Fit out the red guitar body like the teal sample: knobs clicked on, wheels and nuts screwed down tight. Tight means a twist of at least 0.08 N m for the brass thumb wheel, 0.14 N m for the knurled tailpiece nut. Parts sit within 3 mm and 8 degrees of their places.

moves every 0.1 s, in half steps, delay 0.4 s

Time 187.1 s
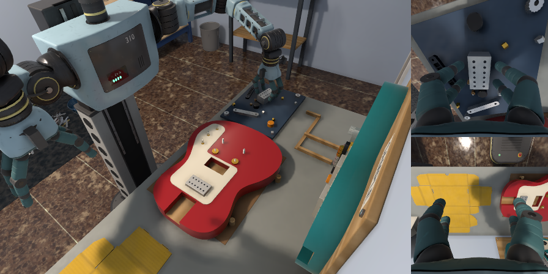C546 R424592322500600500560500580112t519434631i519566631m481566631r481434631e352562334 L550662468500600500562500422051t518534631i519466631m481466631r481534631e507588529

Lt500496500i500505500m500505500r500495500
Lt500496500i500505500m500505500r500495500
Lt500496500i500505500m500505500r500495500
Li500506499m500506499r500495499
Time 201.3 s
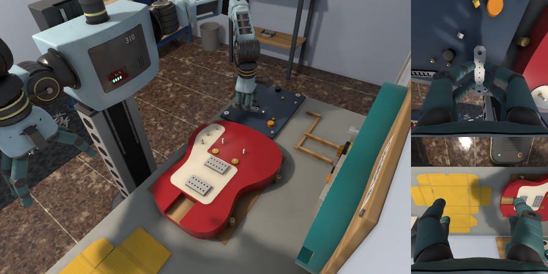C546 R424592322500600500560500580112t519434631i519566631m481566631r481434631e352562334 L524654440500600500459500409012t518514630i519486630m481486630r481514630e518585513

L450498349498520501500
L460512378498518501500
L470524413
L483526449497508499500
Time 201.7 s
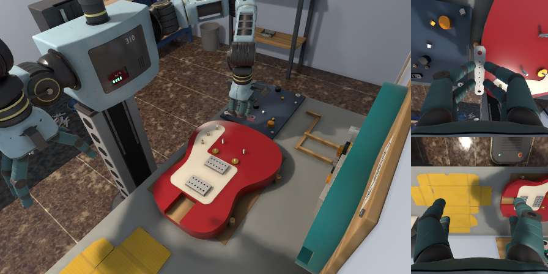C546 R424592322500600500560500580112t519434631i519566631m481566631r481434631e352562334 L518648419500600501450501414012t518514630i519486630m481486630r481514630e523581494

L492518475
hold
hold
L499500503498500501500
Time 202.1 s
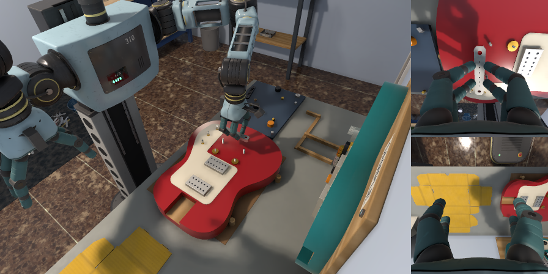C546 R424592321500600500560500580112t519434631i519566631m481566631r481434631e352562334 L511649396500600502441501420012t518514630i519486630m481486630r481514630e523582470

hold
hold
hold
hold
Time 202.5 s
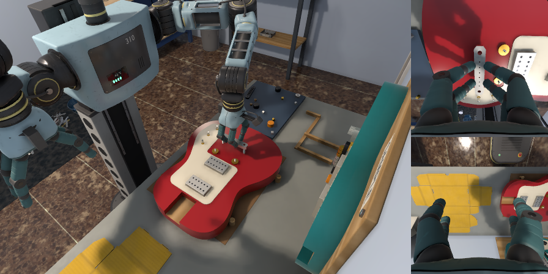C546 R424592322500600500560500580112t519434631i519566631m481566631r481434631e352562334 L510651394500600500440500420012t518514630i519486630m481486630r481514630e523583468

hold
L502500504e499492498
Le499490498
hold
hold
L500498504
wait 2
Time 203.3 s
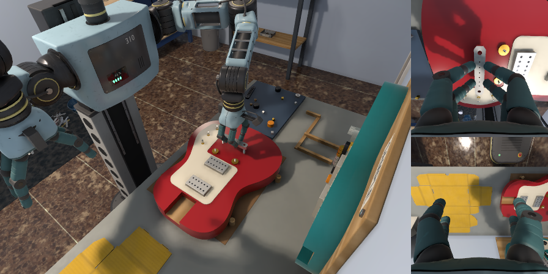C546 R424592322500600500560500580112t519434631i519566631m481566631r481434631e352562334 L511651394500600500440500420012t518514630i519486630m481486630r481514630e523582469

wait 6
L499502503
L498506501
L498508501
L500508500
L501508502
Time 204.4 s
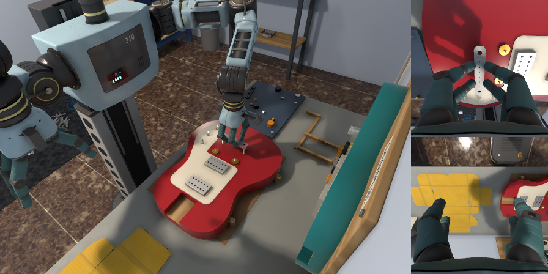C546 R424592322500600500560500580112t519434631i519566631m481566631r481434631e352562334 L511651394500600500440500420012t518514630i519486630m481486630r481514630e523581469

L499508503
L499510503t500487494r500478489
L499508503
hold
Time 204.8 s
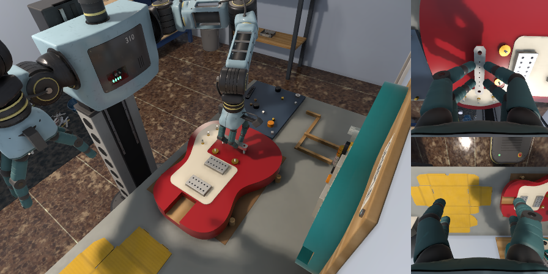C546 R424592322500600500560500580112t519434631i519566631m481566631r481434631e352562334 L511652394500600500440500420012t518514630i519486630m481486630r481514630e523582468

hold
L499500503
hold
hold
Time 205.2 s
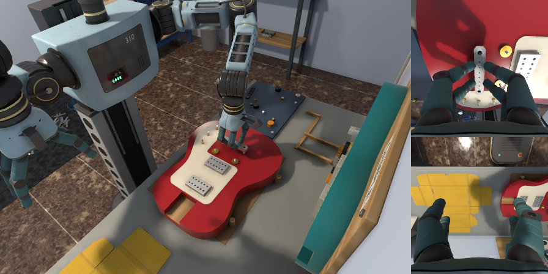C546 R424592322500600500560500580112t519434631i519566631m481566631r481434631e352562334 L511654394500600500440500420012t518514630i519486630m481486630r481514630e523583468

L499508503
L499516503
L501522502
L502522504
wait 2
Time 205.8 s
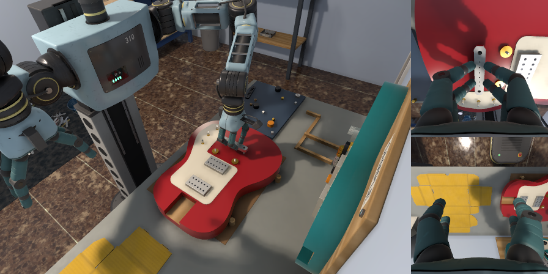C546 R424592322500600500560500580112t519434631i519566631m481566631r481434631e352562334 L511655394500600500440500420012t518514630i519486630m481486630r481514630e523583468

L499502503
hold
hold
Lt500494498i500512495m500512495r500489495
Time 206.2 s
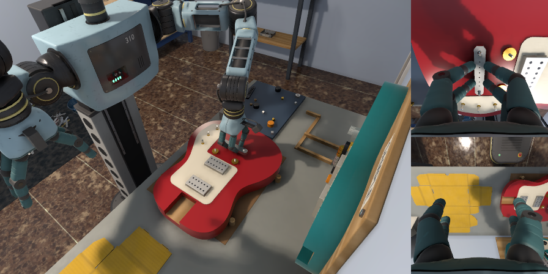C546 R424592322500600500560500580112t519434631i519566631m481566631r481434631e352562334 L511658394500600500440500420012t518514630i519486630m481486630r481514630e523585468

Lt500501500i500500501m500501500r500501500
Lt500502500i500498500m500498500r500502500
Lt500503500i500496500m500496500r500504500
Lt500503500m500496500
Li500497500
Li500497500m500498500r500502500
hold
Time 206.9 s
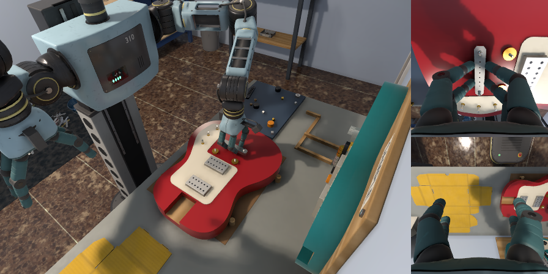C546 R424592322500600500560500580112t519434631i519566631m481566631r481434631e352562334 L511658394500600500440500420017t518517630i519484631m481484631r481517630e523585468

L499494503m500499500
L499484503t500501500i500499500m500499500r500501500
L498470510500494500500t500502500i500499500m500499500
L496456521500484500500m500499500
L490452550501458502500r500501500
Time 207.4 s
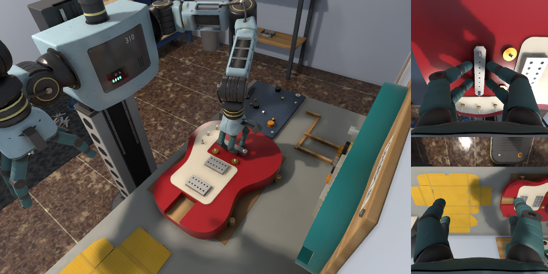C546 R424592322500600500560500580112t519434631i519566631m481566631r481434631e352562334 L511658394500600500440500420023t518519630i519480631m481480631r481520630e523585468

L483458585502424504500m500499500
L480470619502394506500
L478484641501374508500
L479500654501362508500
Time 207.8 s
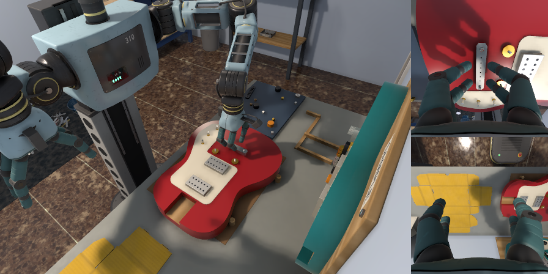C546 R424592322500600500560500580112t519434631i519566631m481566631r481434631e352562334 L510652397500600500446500416026t518521630i519479631m481479631r481521631e523582471

L483512657499358509500
L485524651499364509500
L488536637498378510500
L490544610499402507500
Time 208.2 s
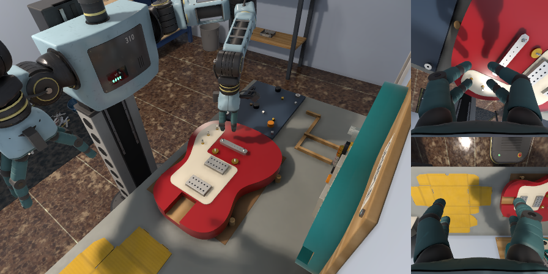C546 R424592322500600500560500580112t519434631i519566631m481566631r481434631e352562334 L507649413497600499496499400026t518521630i519479631m481479631r481521631e524581485

L493546577500432504500
L497538545501460502500
L498524520
hold
